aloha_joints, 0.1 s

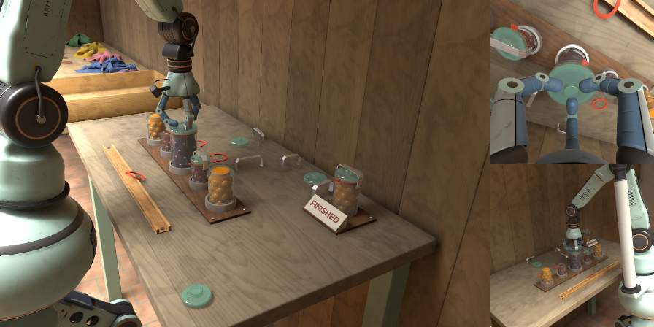R joints -20 4 125 -5 41 -62, 323 124 129, 0 0 -100, 6 100 0, 26, tips 0 -23 132, 17 9 132, -17 10 132. Torso joints 216. Base. Camera -39 -840 491, 45 79 -42, 87 -49 2
[-0.357, 0.066, 2.190, -0.095, 0.720, -1.090, 0.18, 0.000, -0.023, 0.132, 0.017, 0.009, 0.132, -0.017, 0.010, 0.132, 0.216, 0.000, 0.000, 0.000]

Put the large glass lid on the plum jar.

[-0.358, 0.060, 2.187, -0.094, 0.729, -1.091, 0.20, 0.000, -0.024, 0.132, 0.019, 0.010, 0.132, -0.018, 0.011, 0.132, 0.216, 0.000, 0.000, 0.000]
